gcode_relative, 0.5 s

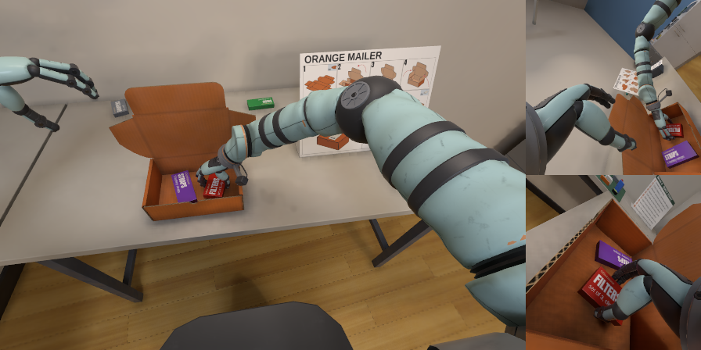R 518 61 17, 0 0 -100, 26 96 0, 50, tips 12 6 104, 18 69 105, 3 69 105. L 460 240 346, 18 -38 -91, -38 82 -42, 69, tips 13 2 104, 18 -80 105, 3 -80 105. Base. Head -8 49. Camera 112 -9 588, 59 -10 -80, -15 -99 1

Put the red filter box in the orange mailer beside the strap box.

T1 G91 G1 X0.0 Y0.0 Z0.0 A0.0 B0.0 C0.0 S57.8
T1 M100 (thumb) -0.3 -10.2 0.0
T1 M100 (index) 0.8 7.7 0.1
T1 M100 (middle) 0.0 6.5 0.2
T2 G91 G1 X0.0 Y0.0 Z0.0 A0.0 B0.0 C0.0 S69.6
